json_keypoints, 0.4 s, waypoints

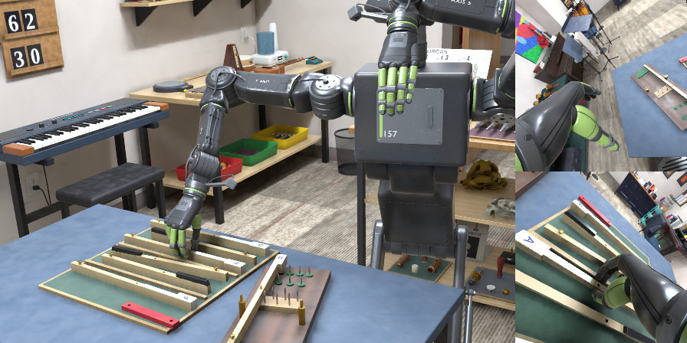R 351 -523 834, 0 -1 -100, 96 -27 0, 20, tips 16 30 124, 24 65 125, 6 64 125, -10 40 66, -21 39 60. L 427 -4 1251, 0 0 -100, -100 0 0, 96, tips 15 12 123, 21 -106 124, 4 -106 125, -13 -107 122, -28 -104 102. Base. Camera 1752 185 1556, -89 -32 -32, -32 94 -5
{"right": {"points": [351.2, -521.8, 954.1, 331.8, -517.2, 834.1, 370.3, -527.9, 834.1], "thumb": [15.6, 29.8, 123.7], "index": [23.5, 64.8, 124.9], "middle": [5.9, 64.5, 124.9], "ring": [-9.7, 40.5, 66.2], "little": [-21.4, 39.3, 59.7]}, "left": {"points": [427.2, -4.1, 1370.8, 368.9, -4.0, 1250.9, 484.9, -3.9, 1250.7], "thumb": [15.1, 12.0, 123.1], "index": [21.1, -105.7, 124.2], "middle": [4.0, -106.2, 125.3], "ring": [-12.5, -106.9, 121.5], "little": [-28.1, -104.4, 102.2]}, "base": [0.0, 0.0, 0.000]}

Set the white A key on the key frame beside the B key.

{"right": {"points": [350.7, -521.3, 951.7, 334.5, -517.7, 831.7, 366.6, -526.6, 831.8], "thumb": [15.4, 36.7, 124.8], "index": [21.4, 59.3, 125.0], "middle": [3.8, 58.2, 126.0], "ring": [-9.7, 40.5, 66.6], "little": [-21.1, 39.3, 60.1]}, "left": {"points": [427.0, -3.8, 1370.8, 368.9, -3.8, 1250.9, 484.9, -3.7, 1250.7]}}
